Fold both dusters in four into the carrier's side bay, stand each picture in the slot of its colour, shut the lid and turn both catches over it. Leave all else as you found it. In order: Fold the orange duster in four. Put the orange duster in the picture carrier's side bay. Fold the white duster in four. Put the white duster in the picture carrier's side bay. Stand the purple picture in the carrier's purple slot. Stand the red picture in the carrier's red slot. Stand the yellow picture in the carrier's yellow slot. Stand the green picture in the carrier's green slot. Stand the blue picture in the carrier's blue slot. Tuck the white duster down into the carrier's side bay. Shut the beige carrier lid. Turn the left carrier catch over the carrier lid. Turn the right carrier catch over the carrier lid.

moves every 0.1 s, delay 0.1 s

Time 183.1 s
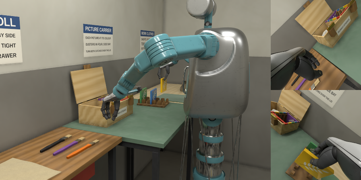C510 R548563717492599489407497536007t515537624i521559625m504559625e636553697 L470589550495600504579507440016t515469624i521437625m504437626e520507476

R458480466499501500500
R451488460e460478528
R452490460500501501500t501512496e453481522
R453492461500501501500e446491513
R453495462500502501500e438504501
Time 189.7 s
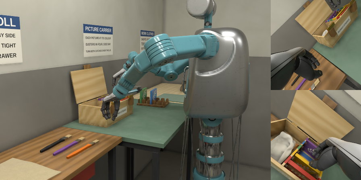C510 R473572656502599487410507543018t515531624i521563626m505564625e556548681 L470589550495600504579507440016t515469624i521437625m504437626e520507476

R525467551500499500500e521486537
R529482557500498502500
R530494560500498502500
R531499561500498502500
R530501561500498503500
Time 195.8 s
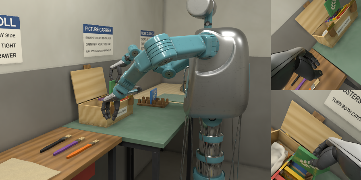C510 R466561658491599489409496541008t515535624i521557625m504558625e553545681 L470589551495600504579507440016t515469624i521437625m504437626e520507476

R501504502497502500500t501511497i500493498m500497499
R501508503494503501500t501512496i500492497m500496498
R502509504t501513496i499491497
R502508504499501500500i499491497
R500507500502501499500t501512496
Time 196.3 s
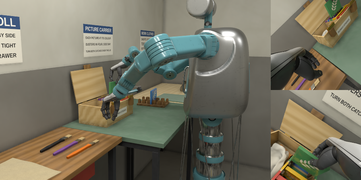C510 R466564659490598484410498544007t515535624i521557625m504558625e555547681 L470589550495600504579507440016t515469624i521437625m504437626e520507476

R497508495505500498500
R497512495
R499518498t502511497i500492497
R501529500m500497499
R500537500500500499500
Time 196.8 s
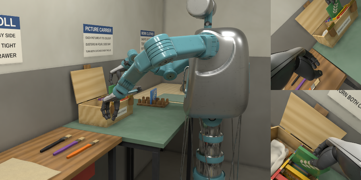C510 R465570658492599488410498544007t515535624i521557625m504558625e555549680 L470589550495600504580507440016t515469624i521437625m504437626e520507476

R499540500498500496500t501511497i499493498e504508497
R498536500497500493500t501510497i499494498e499502495
R498528502496500492500t501509497
R499519501496500492500t501506498i499496498m500498499
R499509501t500502500i500499500m500499500
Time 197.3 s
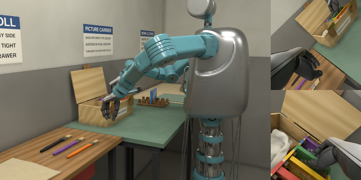C510 R465588659500599484410507544008t515535624i521557626m504558625e556552677 L470589550495600504580507440016t515469624i521437625m504437626e520507476

R499502500t501500500i500501500m500501500
Rt500499500i501502500m500502500
Ri500502500m500503500
Rt500498499i500503500m500503500
Ri500503500
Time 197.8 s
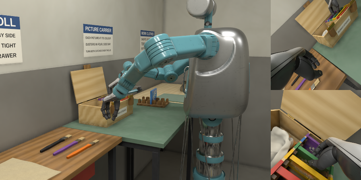C510 R465591659504598482411512544012t515533624i522559625m504560625e555551676 L470589550495600504579507440016t515469624i521437625m504437626e520507476

Rt500498500
Ri500503500m500501500
hold
R499500500
hold
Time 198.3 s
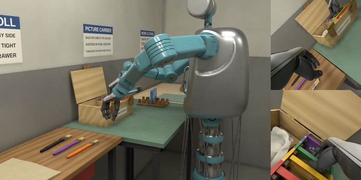C510 R465591659504598482411511544017t515530624i521563625m504562625e555551676 L470589550495600504579507440016t515469624i521437625m504437626e520507476

hold
Rm500501500
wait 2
R500493500
R501484501
R505469506
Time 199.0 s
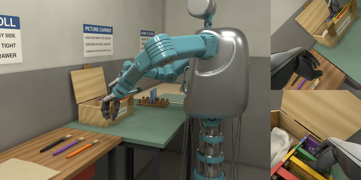C510 R465589659504598483411511544018t515530624i521564625m504563625e555551676 L470589550495600504579507440016t515469624i521437625m504437626e520507476

R511458512
R521457522
R530464532m500501500
R538477540500499501500t500504499i499497499m500499500
R541487543501498502500t500501500i500499500e540502538
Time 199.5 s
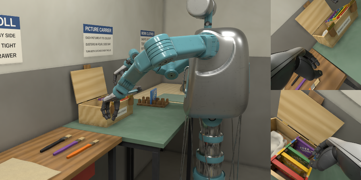C510 R475569670503598483411510544018t515530624i521564625m504564625e559548685 L470589550495600504579507440016t515469624i521437625m504437626e520507476

R543496544502498503500t500503499i500498499m500499500
R543500544502498503500t500499500i500501500
R544502545502498504500
R543501545502498504500t500498501i500501501
R543501544501498504500
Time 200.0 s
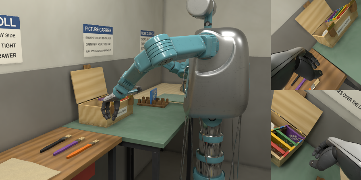C510 R497568693496599486409502541016t515532624i521563625m504563625e584548703 L470589550495600504579507440016t515469624i521437625m504437626e520507476

R543502544501498503500
R543502544502498503500
R543501544502498504500
R542502544502498504500e555477504
R540507542502498504500e546492494
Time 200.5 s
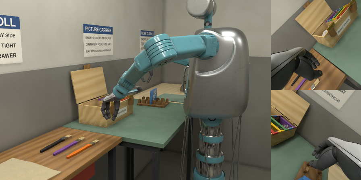C510 R520568716489599489407494537017t515531625i521563626m504563625e616538713 L470589550495600504579507440016t515469624i521437625m504437626e520507476

R532522534501499503500e533508487
R523535524501500501500
R513528513
R505514505501500500500
R501504501
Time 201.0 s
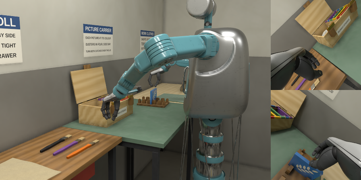C510 R532579729486598490407490536017t515531625i521563626m504563625e632540708 L470589551495600504579507440016t515469624i521437625m504437626e520508476

hold
hold
R500513500
R500523500
R500523500
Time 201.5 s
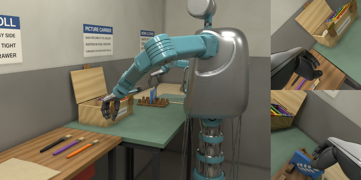C510 R533584730486599491407490535017t515531625i521563626m504563625e632541708 L470589550495600504579507440016t515469624i521437625m504437626e520508476

R500515500
R501508500
hold
R500501500
Rt500504500i500496500m500498501
Rt500505500i500495500m500496501
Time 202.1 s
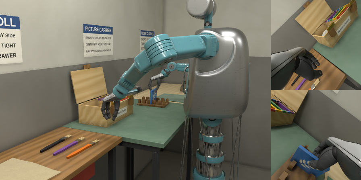C510 R533589730485599491407490535017t515531625i521563626m504563625e632544706 L470589550495600504579507440016t515469624i521437625m504437626e520508476

Rm500495500
Rt500505499i500496499m500498499
Rt501509497i500494498m500498498
Rt501510497
Rt501508497
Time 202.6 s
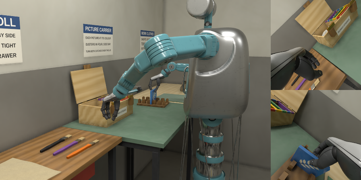C510 R533589730485599491407490535009t515535624i521558626m504559625e632544706 L470589550495600504579507440016t515469624i521437625m504437626e520508476

R500499500t501508498i499494498m500497500
hold
Rt501509497i499493497m500497499
Ri500494498
Rt501507498i500495498m501499499
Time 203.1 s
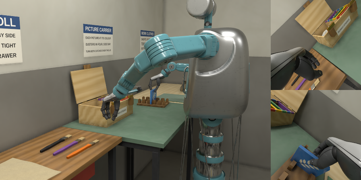C510 R533589730485599491407490535008t515535624i521558625m504559625e632544706 L470589550495600504579507440016t515469624i521437625m504437626e520508476

R500491500i500496499
R500475500i499495498
R500460500t501509497i499494498m500498499
R500450500
R497447498
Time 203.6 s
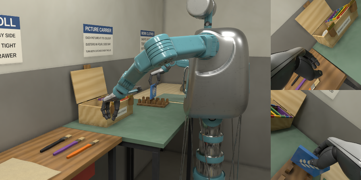C510 R533577730485599491407489535008t515536624i521558625m504559625e632540708 L470589550495600504579507440016t515469624i521437625m504437626e520508476

R493449494
R485462486t501510497i500493498m500497499
R475482477
R468496471
R468501471499501500500
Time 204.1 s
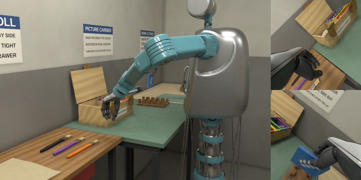C510 R526559724486599491407490535008t515536624i521558625m504559625e627529715 L470589550495600504580507440016t515469624i521437625m504437626e520508476

R470502473e468512502
R470501473500501501500e463534493
R466501469500501501500t501509498i499494498m500498499e457537489
R460501463t501508498
R454502457500501500500
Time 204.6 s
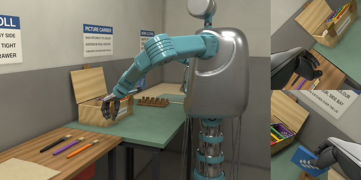C510 R508560707486599491408490538008t515536624i521558625m504559625e609535716 L470589551495600504580507440016t515469624i521437625m504437626e520507476

R451501455500502500500t501507498i500495499
R451501455m500499500
R452501455500501501500t501506498i500496498
R452501455500501501500t501505499
R452502455t501504499i500497499
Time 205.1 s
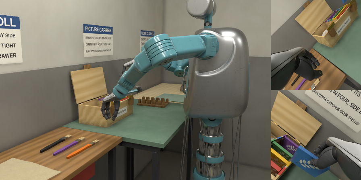C510 R482560684486599491409490540008t515535624i521558625m504560625e577545703 L470589550495600504580507440016t515469624i521437625m504437626e520507476

R452502456500502501500t501505498i500496499
R454502458t501506498
R462501465
R477501479t501507498i499495498
R491501492t501508498i499494498m500498499
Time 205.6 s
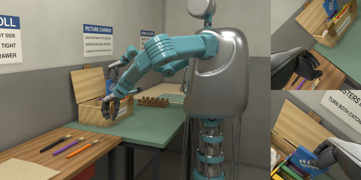C510 R459561663485599492409490541008t515535624i521558625m504559625e553543683 L470589550495600504580507440016t515469624i521437625m504437626e520508476

hold
Rt501509497
hold
hold
R502504502499502500500t501508498
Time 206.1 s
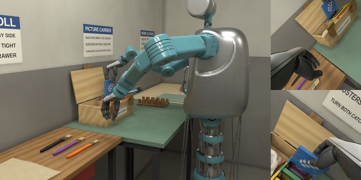C510 R458561662485598491410490541008t515536624i521558625m504559625e552543681 L470589550495600504579507440016t515469624i521437625m504437626e520508476

R503508503497504500500
R503509504
R503508504
R500507500502500499500
R498507495505500498500
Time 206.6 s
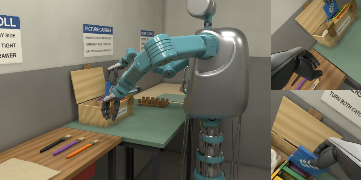C510 R459565663485598490411491545008t515536624i521558625m504559625e553545682 L470589550495600504579507440016t515469624i521437625m504437626e520508476

R498511495504500498500t501507498i500495498
R499518498
R500529500
R500537500e508511498
R500537500
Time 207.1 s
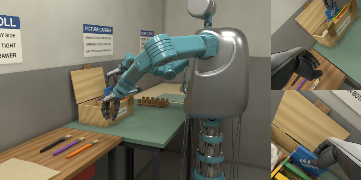C510 R459573662487599494411491545008t515535624i521558625m504559625e554547679 L470589550495600504579507440016t515469624i521437625m504437626e520507476

R500531500t501508498
R501523500
R501517500t501506498i500496499
R500509500t500502500i500499500m500499500
Rt500499500i500501500m500501500
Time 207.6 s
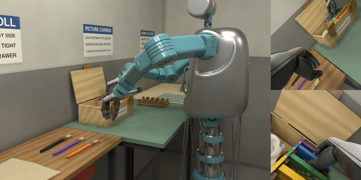C510 R459588662487599494411491545008t515536624i521558625m504559625e557552677 L470589550495600504579507440016t515469624i521437625m504437626e520507476

Rt500499500i500501500m500502500
Rt500498500i500502500m500503500
Rt500498500i500503500m500504500
Rt500497500m500505501
hold
Rm500504501
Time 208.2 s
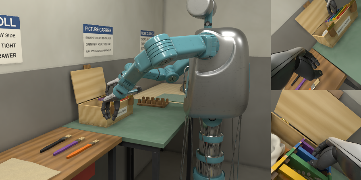C510 R459589662486599494411491545013t515533625i521561625m504561625e557552677 L470589550495600504579507440016t515469624i521437625m504437626e520507476

Rm500504501
Rm500505501
R500499500t500497500
R500498500
Rm500504501
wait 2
R500499501t501497500 L494478504
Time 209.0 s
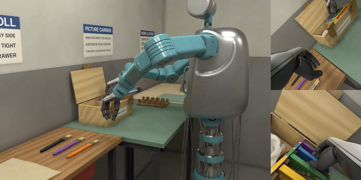C510 R459588662487599494411491545017t515531624i521562625m504565625e557552677 L470589550495600504579507440016t515469624i521437625m504437626e520507476

R500497500 L487457510t500502500i500498500m500498500
R500496500m500501501 L483456524500498500500
R500497500t500499501m500498500 L482469539499496499500i500499500
R499497501m500497500 L482485551499494499500e465489542
R499497501t499501500m500497499 L483496557500494499500e464495552
